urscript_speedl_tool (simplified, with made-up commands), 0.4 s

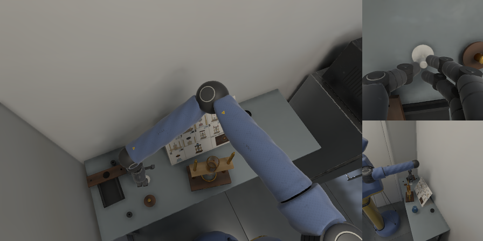R -229 1277 306, 0 100 0, 20 0 -98, 3, tips 0 -14 176, 15 15 178, -15 8 177. Base. Camera 1342, -1 89 46, 100 1 0

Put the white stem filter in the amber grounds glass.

speedl(in_tool([0.001, 0.000, -0.010, 0.00, 0.00, 0.00]), a=5)
rq_move(255)
set_thumb([0.000, 0.000, 0.000])
set_index([0.000, -0.003, 0.001])
set_middle([0.000, 0.000, 0.000])
set_base([0.000, 0.000, 0.000])
